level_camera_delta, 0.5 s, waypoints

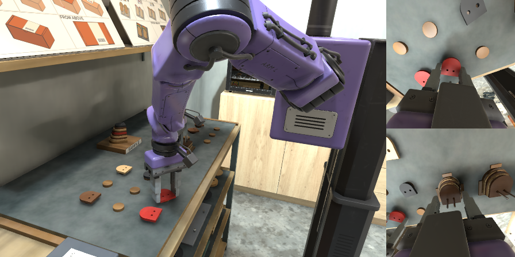R -45 388 786, 1 100 1, 32 -1 95, 58. L -54 408 590, 0 100 0, 83 0 56, 44. Base. Camera 443, 2 36 93, 100 -4 0

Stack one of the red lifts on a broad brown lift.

R512439552500483499500 L508454580500482500497 B500500500
